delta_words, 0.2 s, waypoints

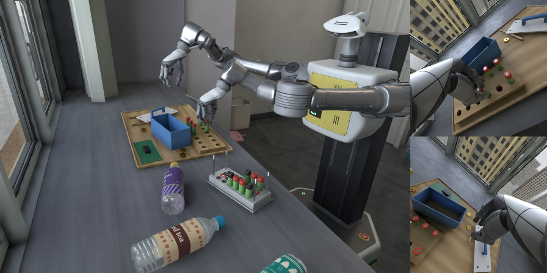R -140 317 1197, 0 100 0, -88 0 -48, 22, tips 15 31 134, 26 69 135, 7 69 135, -11 43 72. L 8 445 1082, 0 100 0, 94 0 35, 10, tips 16 -37 135, 25 -63 135, 7 -64 136, -11 -44 67. Base. Camera 521, 0 43 90, 100 0 0

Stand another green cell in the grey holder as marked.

R right 0 open 1t500500500i500500500m500500500r500500500 L right 4 up 34 near 14 ccw 1 close 10t501491497i499503499m500506498r500500497 B500500500
